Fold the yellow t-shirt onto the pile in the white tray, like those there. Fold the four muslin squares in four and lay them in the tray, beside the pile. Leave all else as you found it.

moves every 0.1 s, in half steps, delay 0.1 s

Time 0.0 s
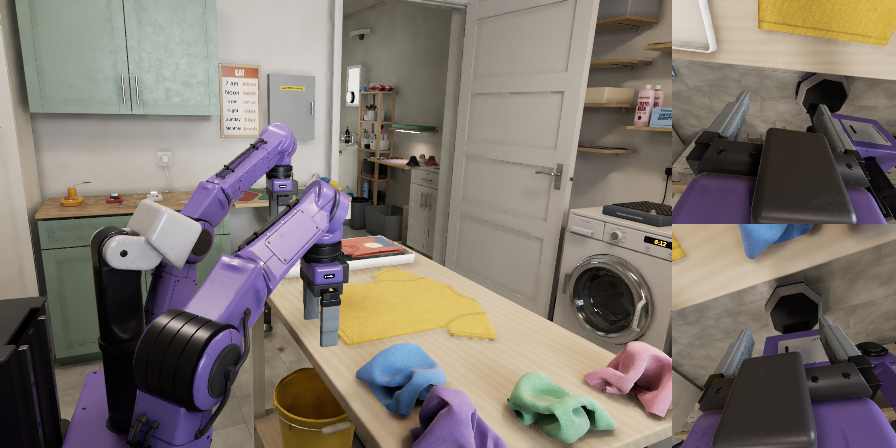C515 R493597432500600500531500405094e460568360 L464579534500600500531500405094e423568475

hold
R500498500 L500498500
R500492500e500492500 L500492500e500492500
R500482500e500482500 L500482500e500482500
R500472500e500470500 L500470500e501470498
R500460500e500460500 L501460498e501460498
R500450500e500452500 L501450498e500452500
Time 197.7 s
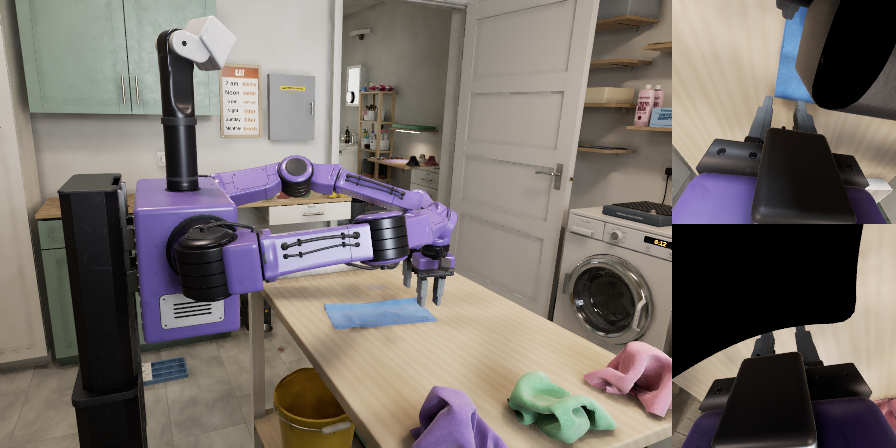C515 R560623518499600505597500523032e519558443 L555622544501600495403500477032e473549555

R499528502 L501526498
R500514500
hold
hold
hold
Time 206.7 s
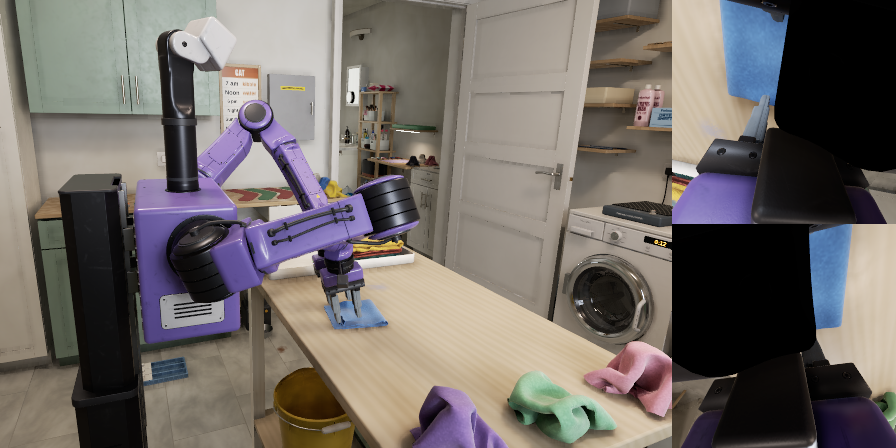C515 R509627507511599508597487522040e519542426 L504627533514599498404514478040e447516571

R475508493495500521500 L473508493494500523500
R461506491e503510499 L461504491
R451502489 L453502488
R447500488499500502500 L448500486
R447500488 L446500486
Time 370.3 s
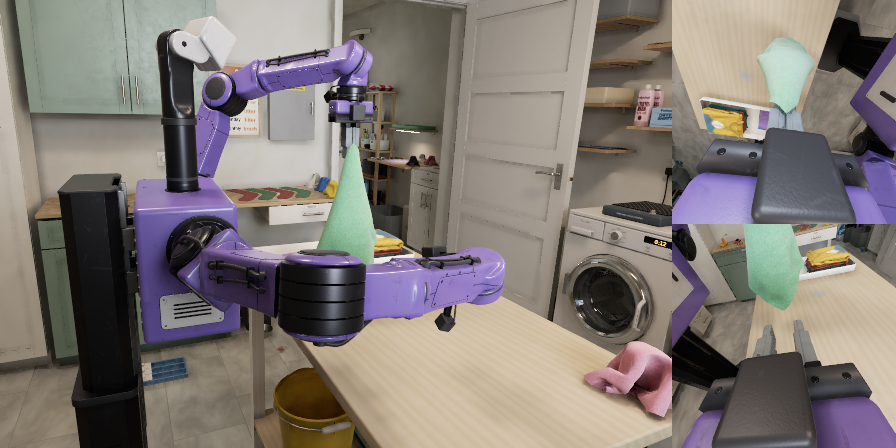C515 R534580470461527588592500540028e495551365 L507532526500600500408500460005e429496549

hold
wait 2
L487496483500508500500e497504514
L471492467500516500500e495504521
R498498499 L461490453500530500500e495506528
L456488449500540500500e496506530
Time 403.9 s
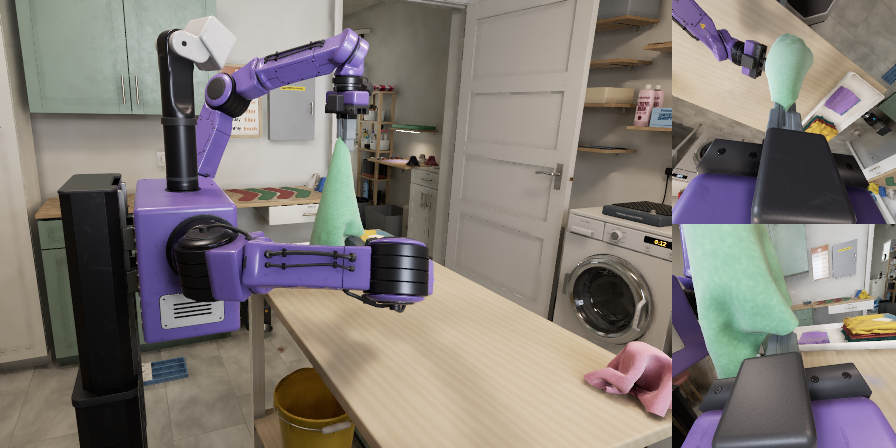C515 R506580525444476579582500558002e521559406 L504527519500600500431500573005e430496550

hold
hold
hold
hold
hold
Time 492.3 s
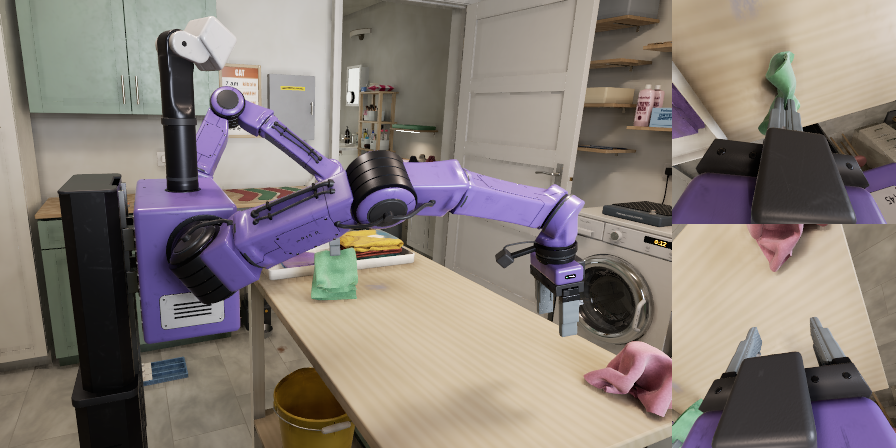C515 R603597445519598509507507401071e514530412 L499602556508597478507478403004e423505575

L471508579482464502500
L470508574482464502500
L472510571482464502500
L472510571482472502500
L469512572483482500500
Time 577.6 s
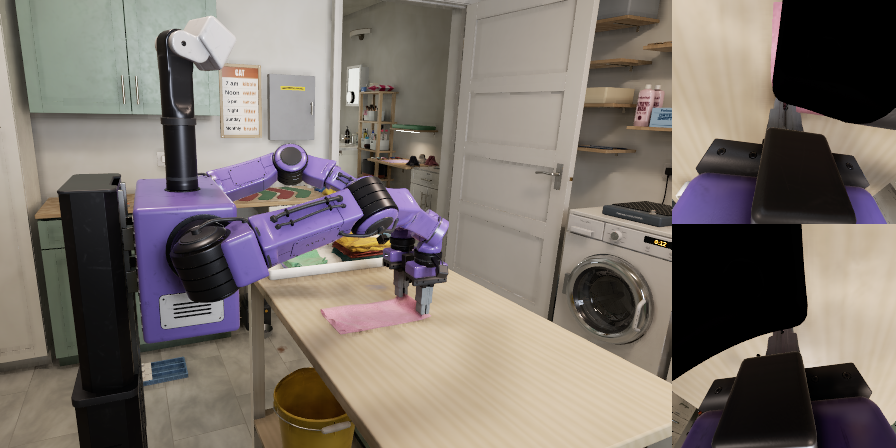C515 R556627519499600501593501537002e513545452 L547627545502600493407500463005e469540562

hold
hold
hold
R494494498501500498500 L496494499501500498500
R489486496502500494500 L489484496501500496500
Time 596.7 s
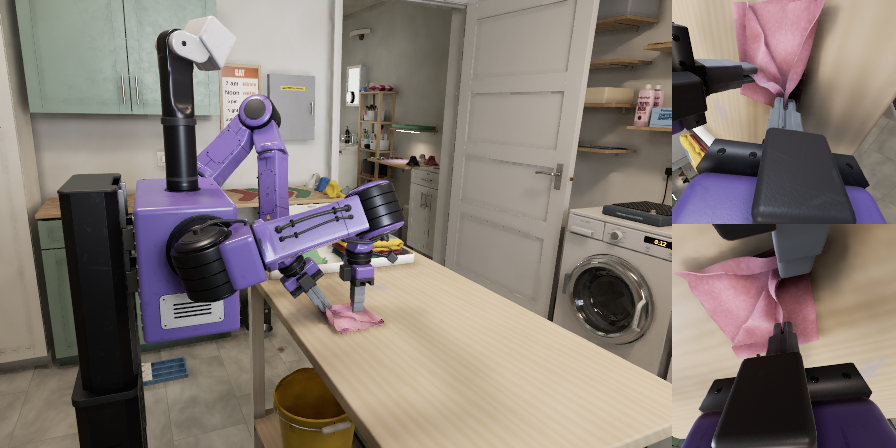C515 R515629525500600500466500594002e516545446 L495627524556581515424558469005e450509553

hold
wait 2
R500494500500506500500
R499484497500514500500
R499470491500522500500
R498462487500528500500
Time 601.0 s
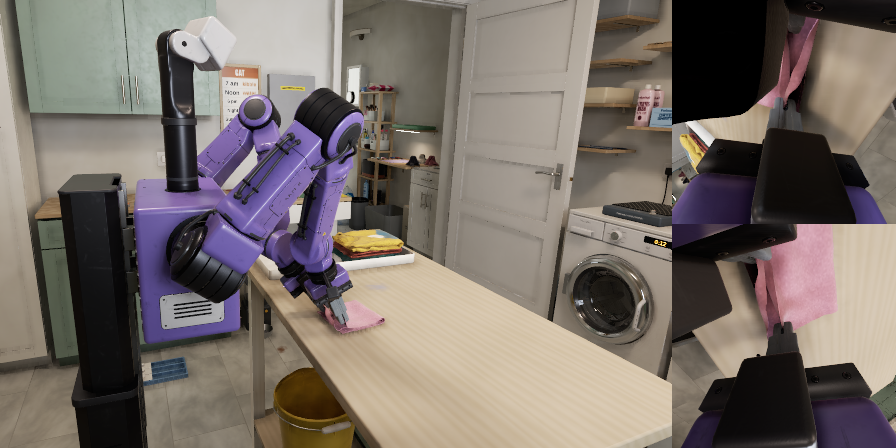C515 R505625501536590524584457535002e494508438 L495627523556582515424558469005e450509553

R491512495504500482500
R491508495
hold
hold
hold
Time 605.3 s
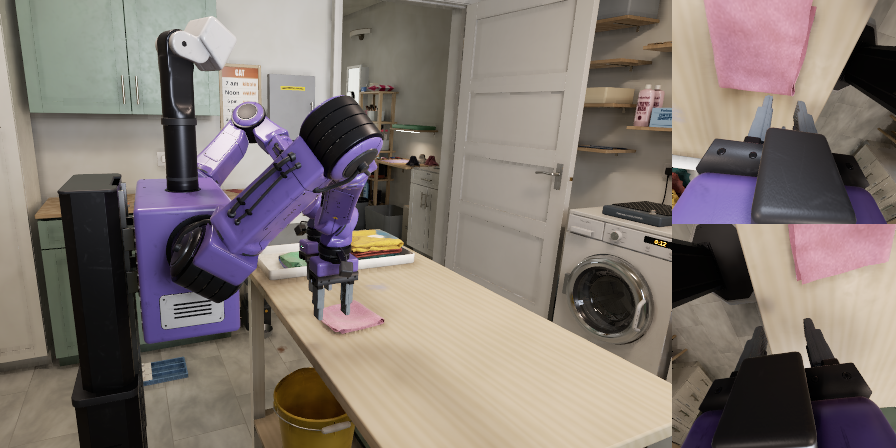C515 R500610476499600504591500543061e498513402 L495615524501600496411499454032e442514574

R536446409494504498507e458520388 L593510494506496502500
R536444409494504500500e462538388 L595516488506496502500
R536446409494504500507e471562387 L589520486506498502500
R538448407e476584386 L579524491
R538452407496502499506e478598393 L567526496504498499500
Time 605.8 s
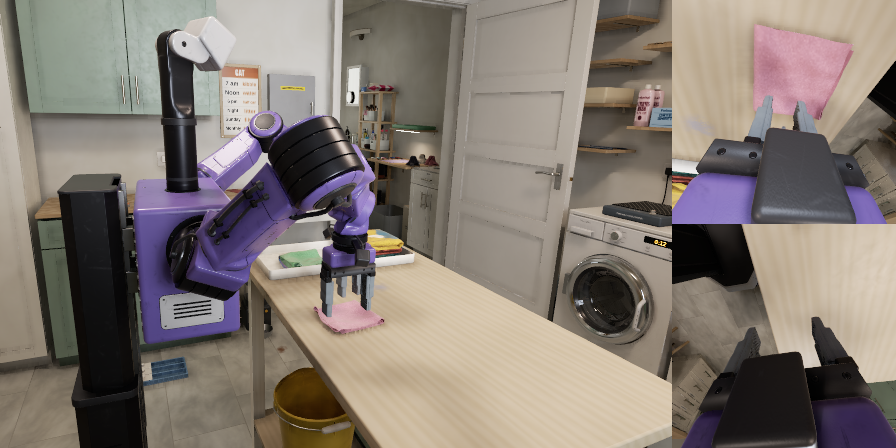C515 R507599458499600501592500540075e491522378 L513619522499600499412499452032e455521566

R536458413e482604411 L552528501
R532464424496500499504e487600428 L539528503
R528474438e490586448 L526528505
R521482452e493566466 L516524503
R515490469e496540482 L509516503
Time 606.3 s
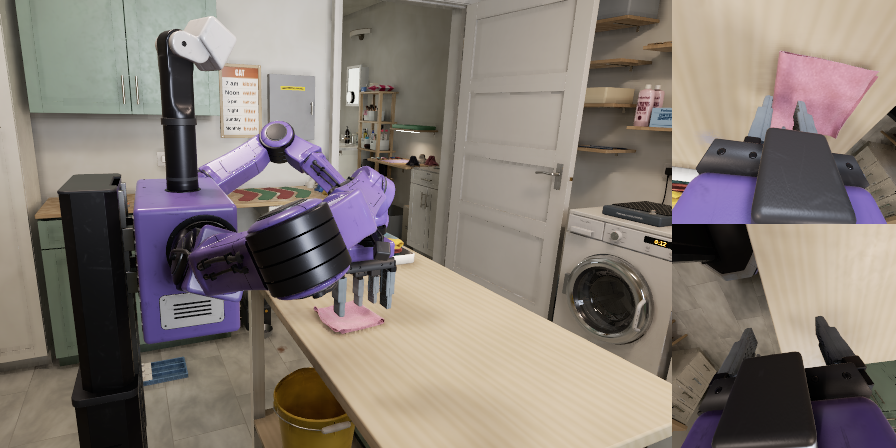C515 R513592444500600501592500540085e489538365 L520624522499600501413500452032e461526563

hold
hold
hold
hold
L496516499
L496530499498502499500
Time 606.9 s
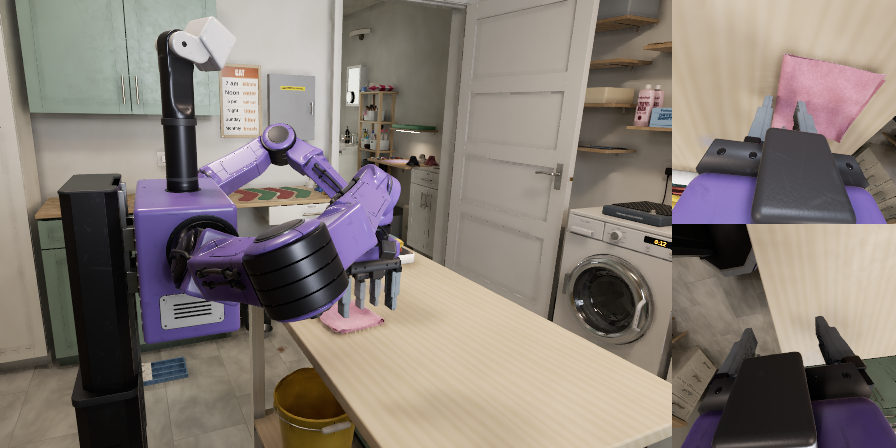C515 R514591442500600500592500540085e488543362 L521625523500600501413500451032e462527563

L496530499
L498518499
L498508499
hold
hold
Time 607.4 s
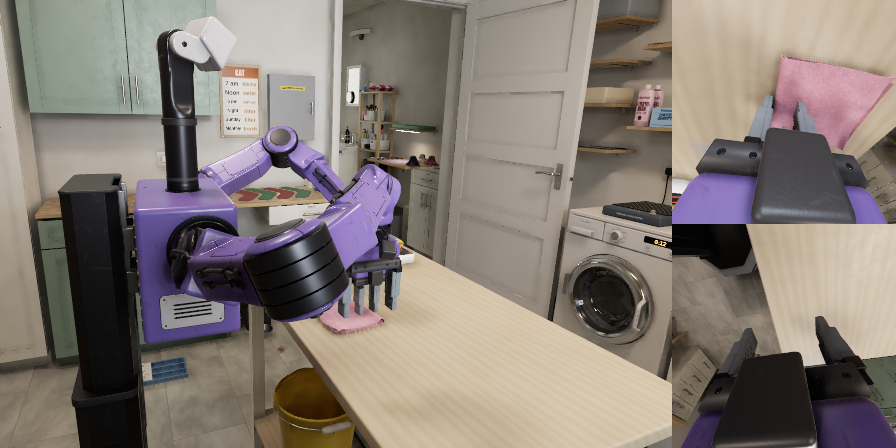C515 R514591442500600499592500540085e488543362 L521629522500600500412500452032e463529563

hold
hold
L500504500
L500506500
L500508500
L500508500
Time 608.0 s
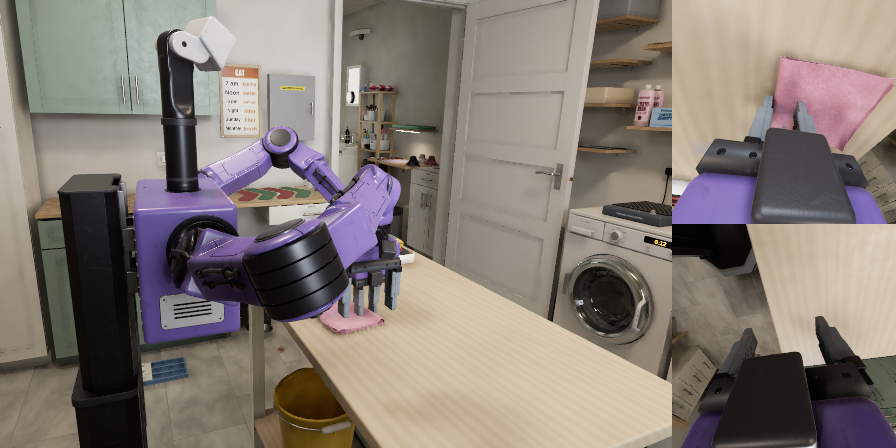C515 R514591442500600500592500540085e488543362 L521630522500600500412500452032e463529563

L500508500
L498510499
L496510499
R500500500 L494510498500500500496
L492508497
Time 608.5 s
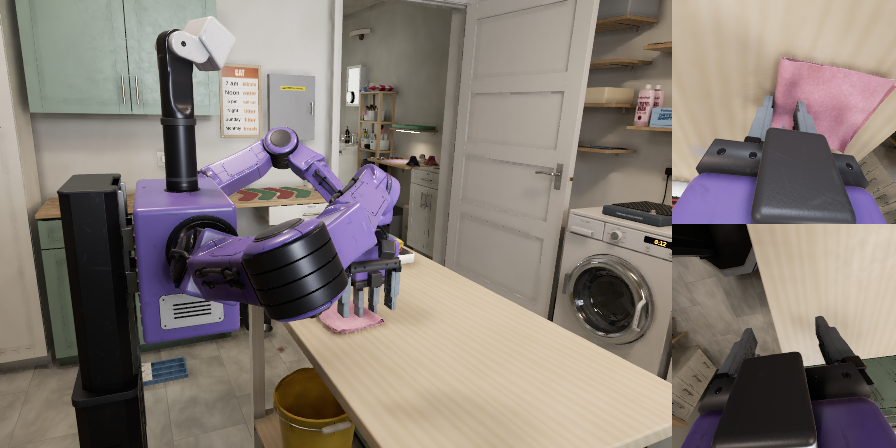C515 R514591442500600500592500540085e488543362 L520631522500600500412500452032e463529562

L492508497500500500491
L492506497
L494506498500500500495
L492506497
L491506495500500500494
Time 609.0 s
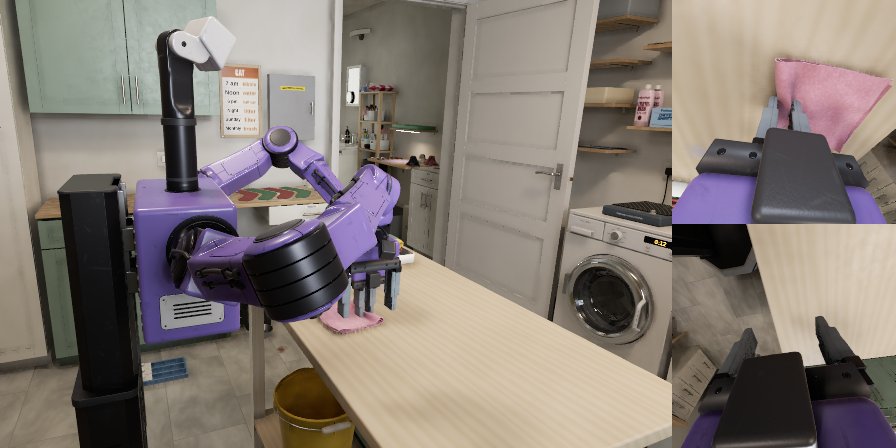C515 R514591441500600500592500540085e488543362 L519631522500600500412500452020e463529562

L487506494
L489506494500500500493
L491506497500500500493
L496508499500500500495
hold
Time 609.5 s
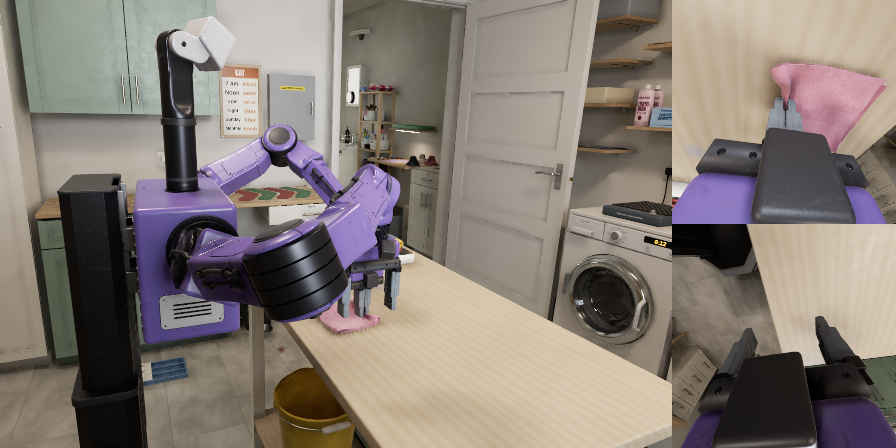C515 R514591441500600500592500540085e488543362 L518631521500600499412500452004e462528562

hold
L497506501
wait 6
L497488501
L494476500501500503500
L494464500
L492458497501498503500
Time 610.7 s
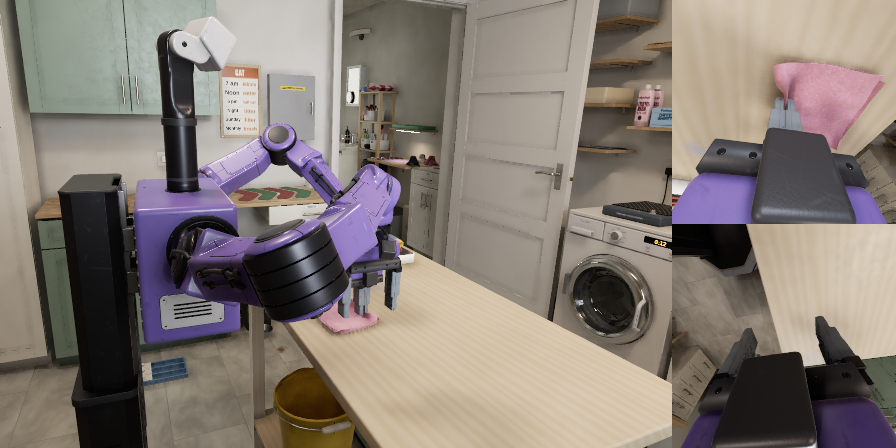C515 R514591442500600499592500540085e488543362 L517628521500600500412500452004e461526562

L492456497
L494458500
L496470501
hold
hold
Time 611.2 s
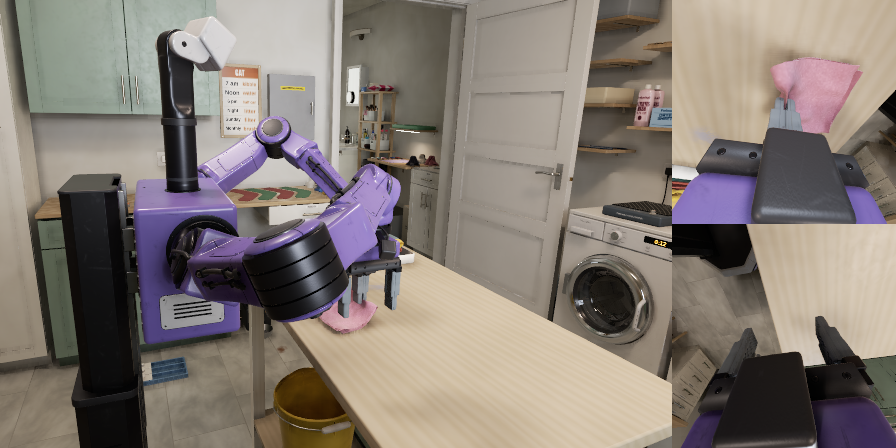C515 R514591441500600500592500540085e488543362 L516621521499600500413499451004e459523562

hold
hold
L496490499500494500500
L492480497500486500500
L488464498498474499500
L485454499498466499500
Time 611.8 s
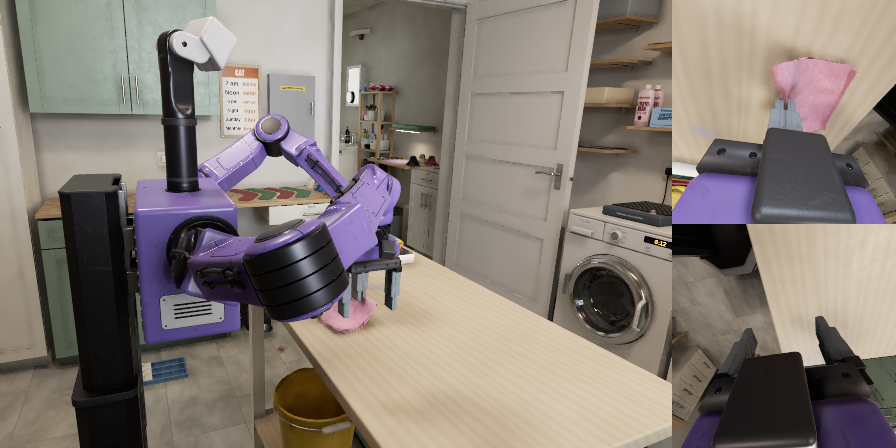C515 R514591442500600500592500540085e488543362 L515619520499600500415499448004e458521562

L482450502498460499500e465464503
L481450506498458499500
L482456511496458499500
L485460514496458499500
L485468518496458499500
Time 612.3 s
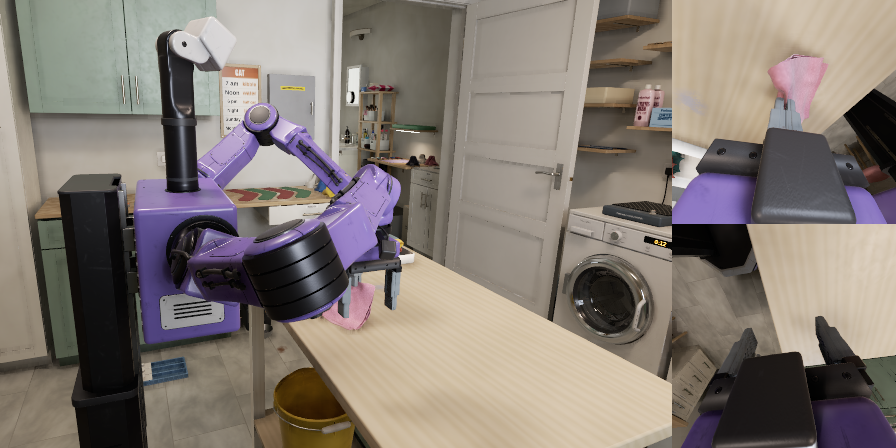C515 R514591441500600500592500540085e488543362 L512609521501600498432499427004e451514562

L486474523496458499500
L485478531492458499500
L484482541489458501500
L480484552489458501500
L477486562489458501500
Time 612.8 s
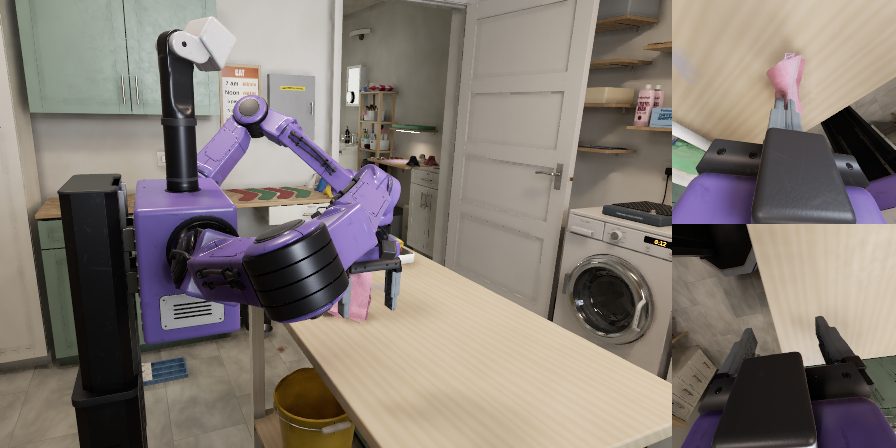C515 R514591441500600500592500540085e488543362 L509604528503600493459495409004e442509566

L474488569489458501500e446494545
L475488574489460501500e443498548
L472492575489460501500e444500546
L472494575489460501500e443502542
L472496575489460501500e443504542
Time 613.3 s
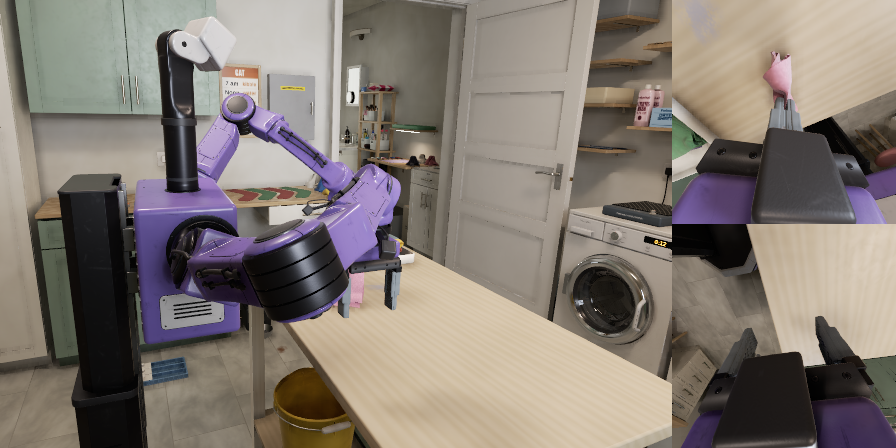C515 R514591442500600500592500540085e488543362 L504602541505599487483488402004e433508573

L471498577487460502500
L471502579484462503500
L470504581482464502500
L470506581482464502500
L470506581482464502500
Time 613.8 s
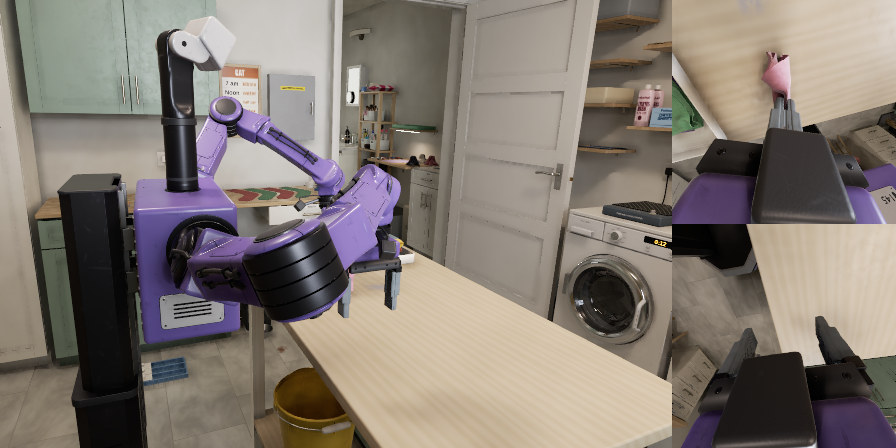C515 R514591442500600500592500540085e488543362 L499602557509597478509477403004e421510582

L471508579482464502500
L472510575482464502500
L470512574480472502500e444540540
L468512576481480500500e443546542
L470512570482488498500
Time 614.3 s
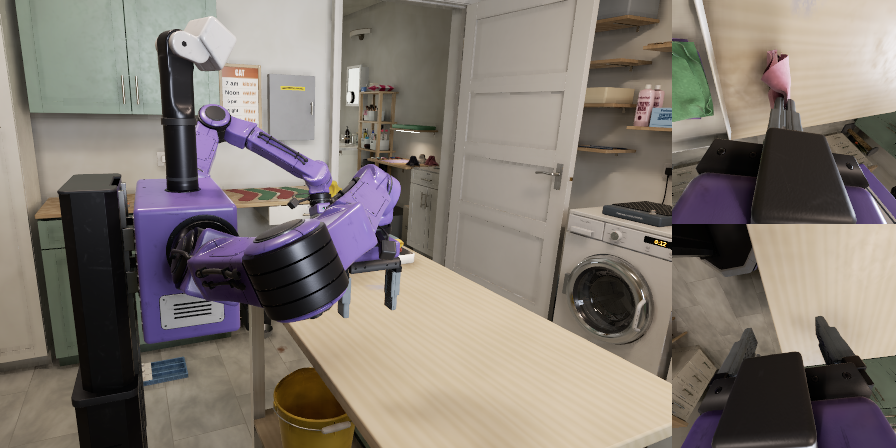C515 R514592441500600500592500540085e488543362 L492604574514593467532464412004e408518592

L472512562484492497500
L479512548486494497500
L484510535490496499500
L490508522
L494504511496498499500
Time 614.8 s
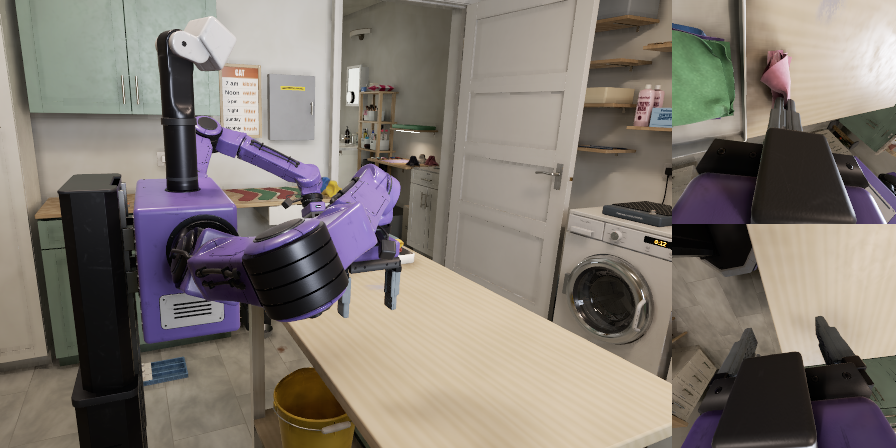C515 R514591442500600500592500540085e488543362 L488606583517590460535456417004e402524597

hold
hold
hold
hold
L497500508498500499500
L492500516496500499500
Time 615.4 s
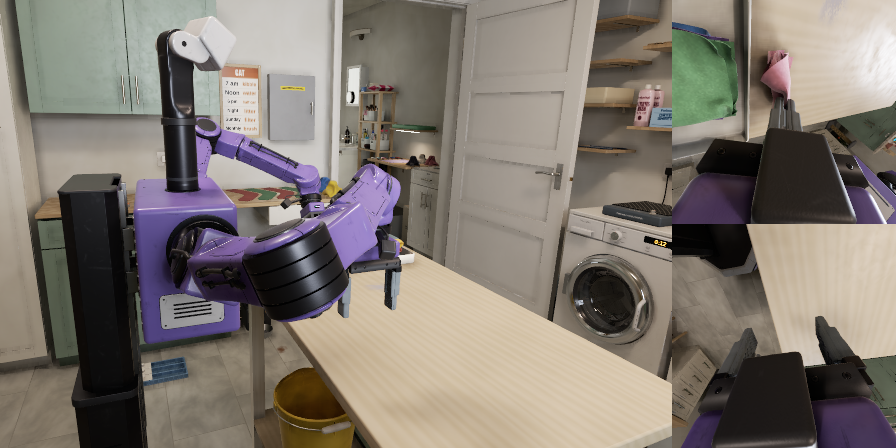C515 R514591442500600500592500540085e488543362 L488606584518589459535455418004e401525597

L486502529492500497500
L482502540491498497500
L478502545489498496500
L477502547489500496500e474536514
L477502547491500497500e476536513
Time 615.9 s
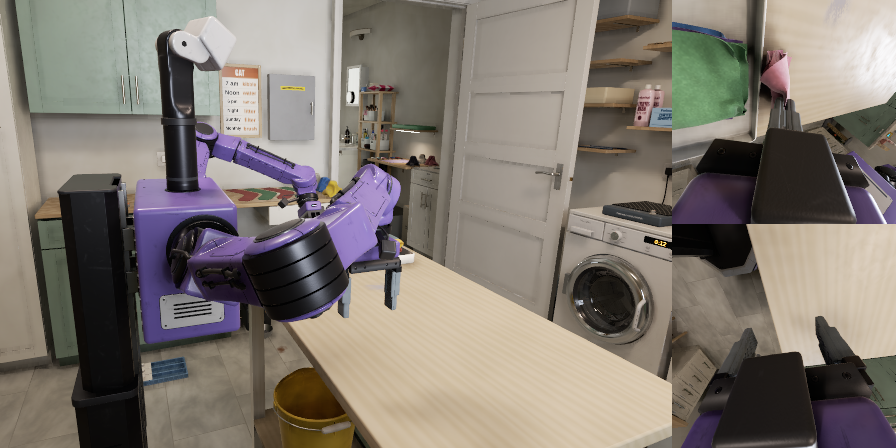C515 R514591442500600500592500540085e488543362 L485607591521586454535450421004e396530600

L479502550491500497500
L479502550492500497500
L479502550492500497500
L477504549
L477504549496500499500
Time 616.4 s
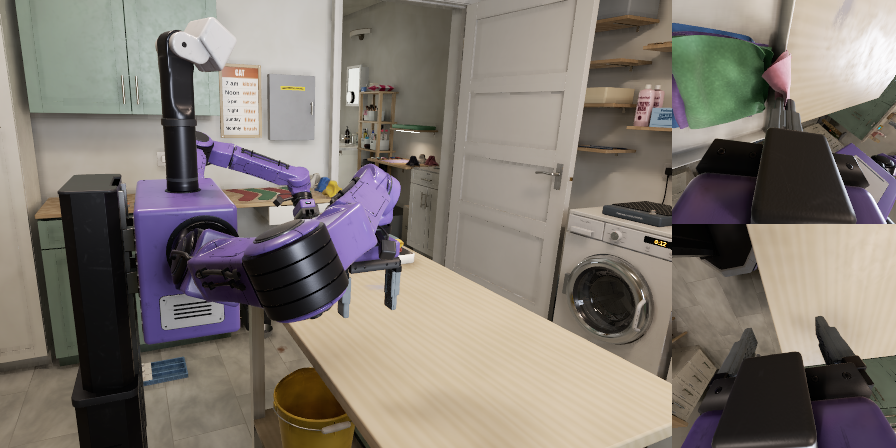C515 R514591442500600500592500540085e488544362 L480607601522583449533444424004e393536602

L476506551
L479506550498500499500
L480508546
L482508540e496514505
L485508531e496516505
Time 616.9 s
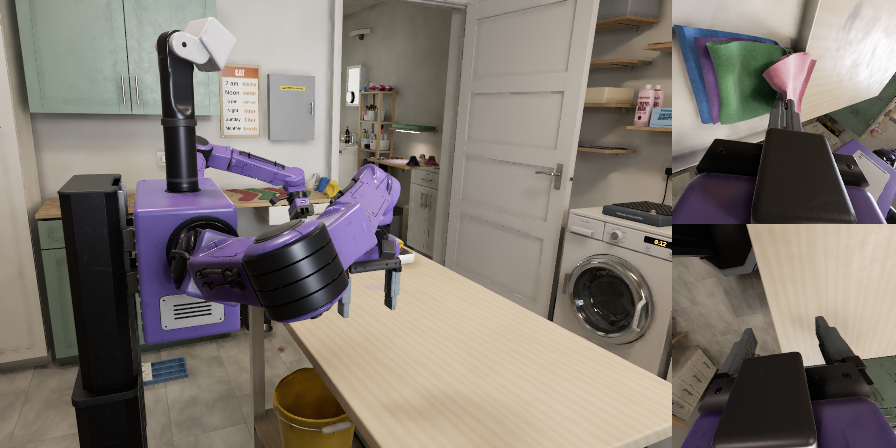C515 R514591442500600500592500540085e488543362 L476608611523582448533443425004e392539603

L490506524
L493504514
hold
hold
hold
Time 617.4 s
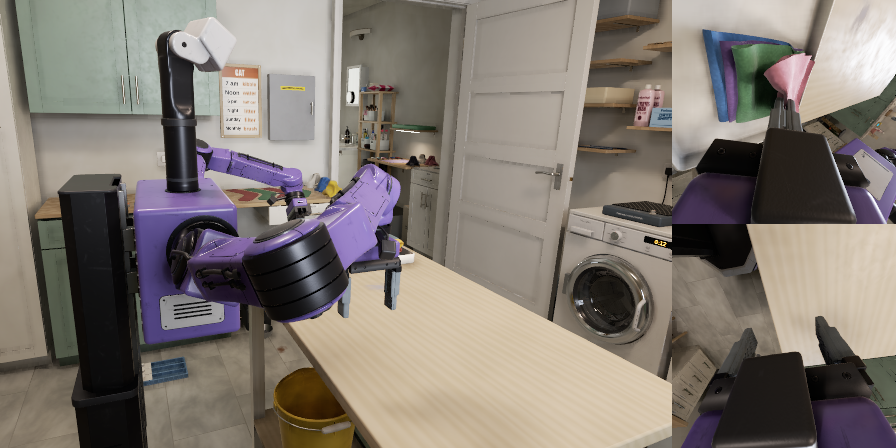C515 R514591442500600500592500540085e488543362 L474609614523582448533443425004e392540603

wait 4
L500500500
L498502506
L496506511504500501500
L495510521508500503500
L492516529511500506500
L491522533514500507500
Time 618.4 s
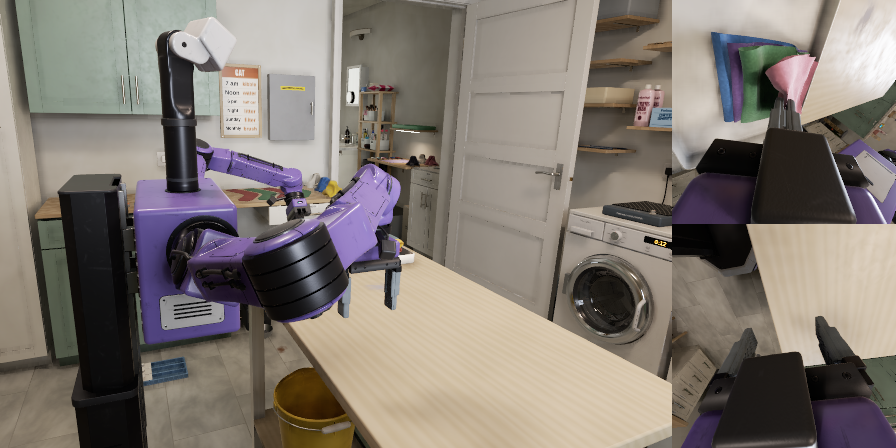C515 R514591442500600499592500540085e488543362 L474610616522583449533445423004e392540603

L491526533520500509500
L493530527524498510500
L492532523528500512500
L494528517528500512500
L495524513526500511500
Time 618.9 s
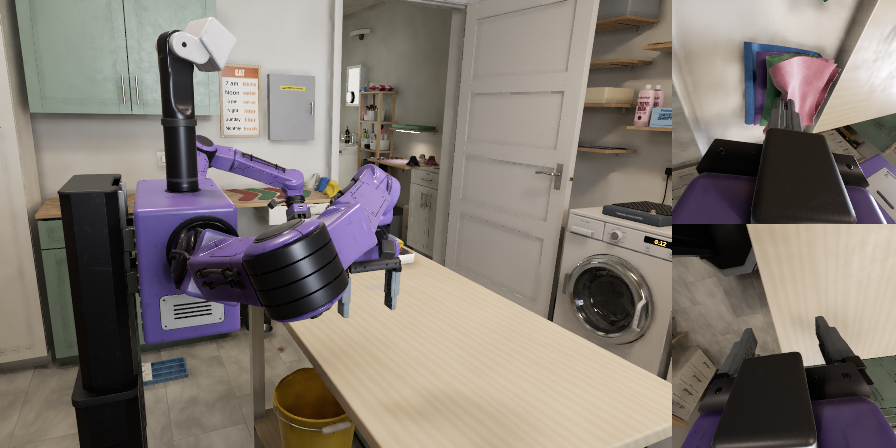C515 R514591442500600499592500540085e488543362 L472616622516591462537459417004e395538603

L497518509522500510500
L498512506516500508500
L499506502511500504500
hold
hold
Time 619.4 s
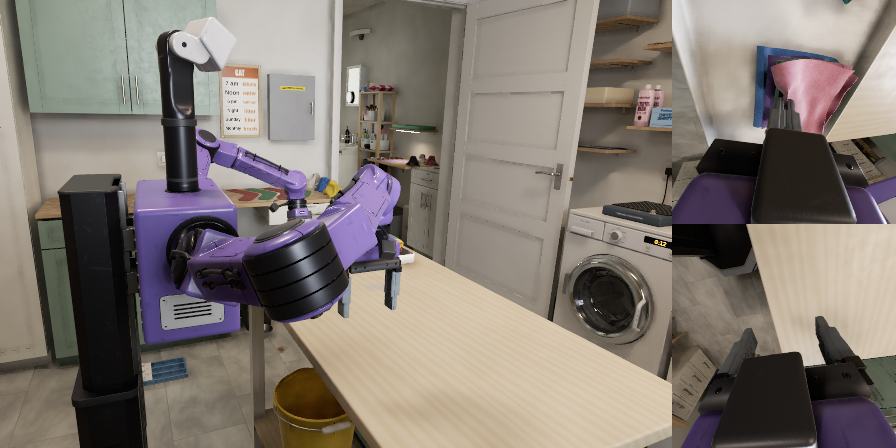C515 R514591442500600499592500540085e488543362 L472619624511596474538472412004e397533601

L500500500
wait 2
L500502500502500501500
L500506500509500505500e504496499
L499510502518500508515
L499512504523500512509
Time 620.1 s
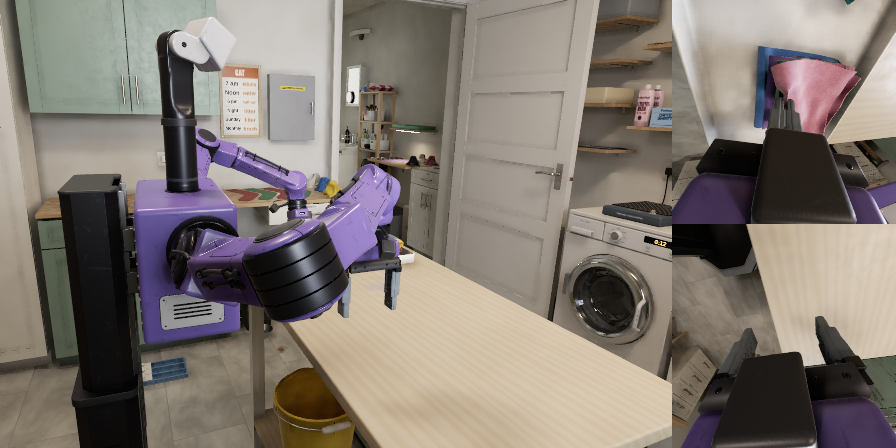C515 R514591442500600499592500540085e488543362 L472620624510597477539475411004e397533601

L496512505527500514517
L494510511532500513500
L493508514532500513526
L492504518524500510500
L492500518
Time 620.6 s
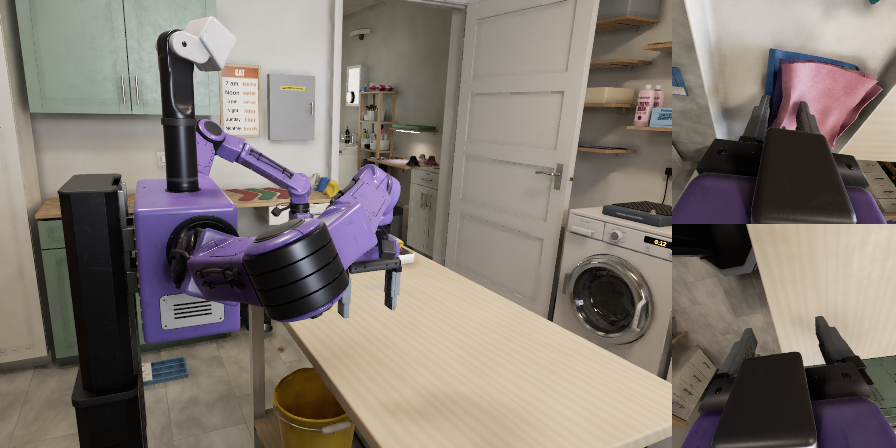C515 R514591442500600499592500540085e488543362 L471622626501600496540496408040e402527598

L493496514
L496492511502500501503
L498480506
L500466500500500500507
L502444494e486482487
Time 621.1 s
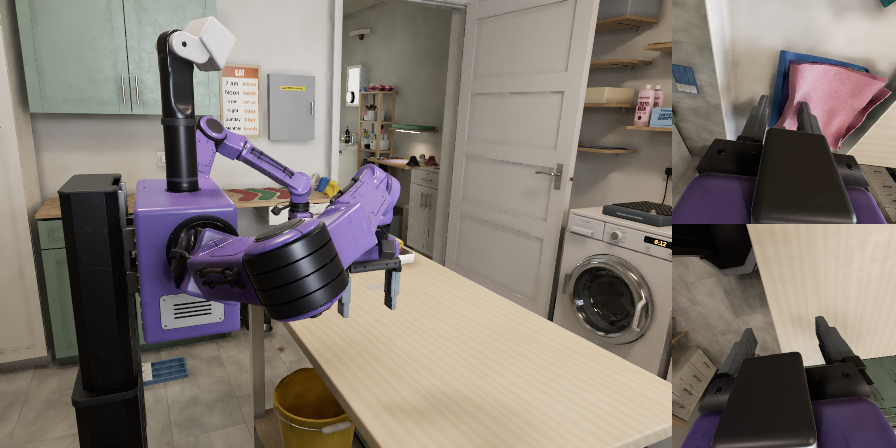C515 R514591442500600499592500540085e488543362 L470619628499600500540500408050e403524597

L506428489500500500509e485474482
L516420478e491470478
L526422467500500500508
L536428455
L541434448500500500507
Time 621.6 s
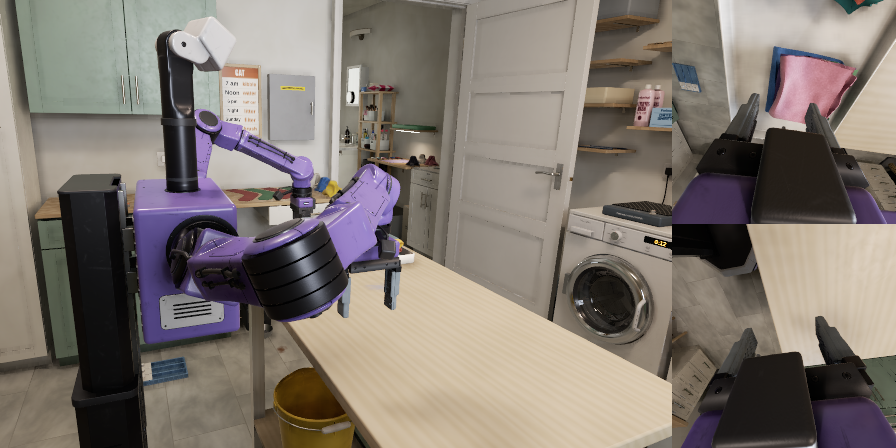C515 R514591442500600499592500540085e488543362 L473605623500600500540500408067e402518592

L547440444
L548444440504500501506
L551450439505500504500
L551454437507500504503e539468467
L548464440505500504500
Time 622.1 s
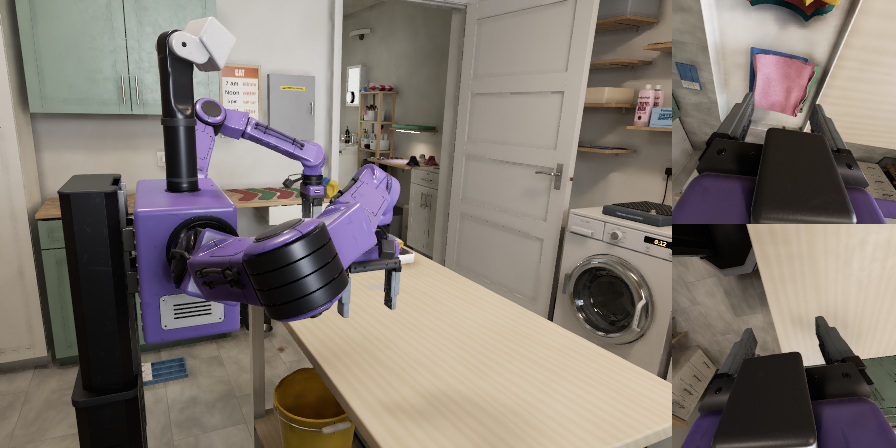C515 R514591442500600499592500540085e488543362 L483594612498600503540503408083e409510585

L543470447506500502500
L533480459504500501500
L526484469
L517492481502500501500
L510496489500500500503
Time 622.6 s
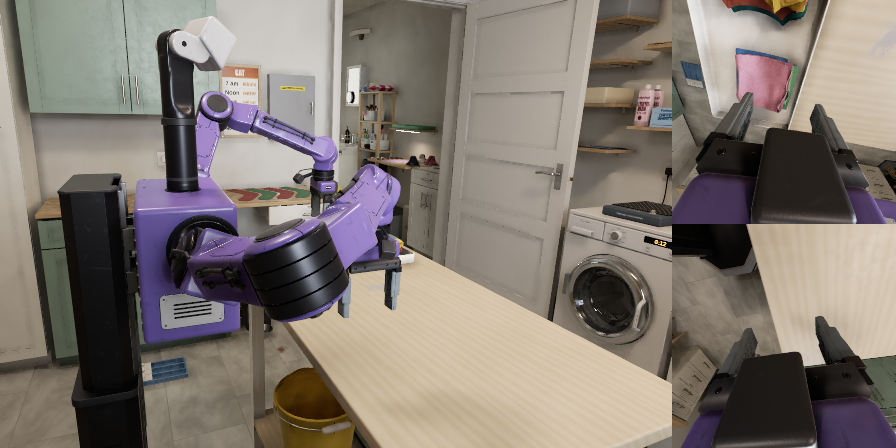C515 R514591441500600499592500540085e488543362 L490589603497600506540507409083e414507580

hold
hold
hold
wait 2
L504500501500508500500
L509500503500516500500
